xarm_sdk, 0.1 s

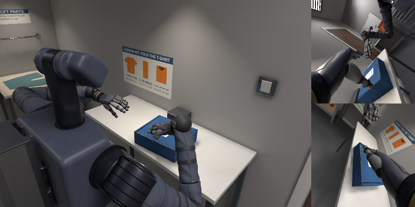R 447 -24 957, 16 10 -98, 28 95 14, 28, tips 55 104 74, 26 141 101, 4 153 102, -18 145 97, -40 122 86. L 427 260 1014, 34 -62 -70, 10 77 -63, 96, tips 15 12 123, 22 -105 124, 4 -106 126, -13 -107 122, -28 -105 102. Base. Camera -171 -516 1549, 67 59 -44, 67 -75 1
right.set_servo_cartesian([447.4, -23.6, 957.1, 171.6, 7.2, 162.4])
right.set_gripper_position(248)
right.move_thumb(55.5, 103.9, 74.1)
right.move_index(26.3, 140.5, 100.7)
right.move_middle(4.4, 153.3, 102.1)
right.move_ring(-17.7, 144.7, 97.5)
right.move_little(-40.2, 122.5, 85.6)
left.set_servo_cartesian([427.0, 259.7, 1014.4, -138.0, 19.0, -171.1])
left.set_gripper_position(850)
left.move_thumb(14.7, 12.5, 122.9)
left.move_index(21.5, -105.2, 124.4)
left.move_middle(3.6, -106.2, 125.6)
left.move_ring(-12.8, -107.2, 121.6)
left.move_little(-27.9, -104.7, 102.0)
base.move(0.0, 0.0, 0.0)

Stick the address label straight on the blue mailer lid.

right.set_servo_cartesian([448.5, -23.7, 956.5, 171.7, 7.1, 162.4])
right.set_gripper_position(249)
right.move_thumb(55.8, 104.0, 73.6)
right.move_index(26.6, 143.3, 97.0)
right.move_middle(4.4, 152.9, 102.9)
right.move_ring(-17.7, 144.3, 98.0)
left.set_servo_cartesian([428.0, 259.7, 1013.9, -138.0, 19.0, -171.1])
left.move_thumb(14.8, 12.6, 123.1)
left.move_index(21.5, -105.3, 124.4)
left.move_middle(3.7, -106.5, 125.5)
left.move_ring(-12.7, -107.1, 121.7)
left.move_little(-27.8, -104.9, 101.9)
base.move(-39.3, 0.0, 0.0)
